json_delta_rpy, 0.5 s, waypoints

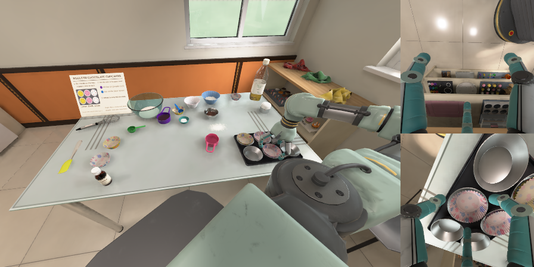R 171 -579 49, 0 0 -100, 89 -46 0, 91, tips 0 -54 146, 46 27 147, -47 27 147. L 66 622 141, 0 0 -100, -1 -100 0, 142, tips 0 82 147, 71 -41 147, -71 -41 147. Base. Head -40 45. Camera 83 -53 547, 54 -46 -70, -64 -77 0

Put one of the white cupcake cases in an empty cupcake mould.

{"right": {"position": {"x": -55.0, "y": 2.0, "z": 52.3}, "rotation": {"roll": -0.1, "pitch": -0.1, "yaw": -10.9}, "grip": 0.65, "thumb": {"thumb_x": 0.0, "thumb_y": -0.3, "thumb_z": 0.0}, "index": {"index_x": 0.3, "index_y": 0.2, "index_z": 0.0}, "middle": {"middle_x": -0.3, "middle_y": 0.3, "middle_z": 0.0}}, "left": {"position": {"x": 0.1, "y": 0.1, "z": 0.0}}, "base": {"forward": 0.1, "left": 0.1, "turn_left": 0.0}, "head": {"pan": 0.1, "tilt": 0.0}}
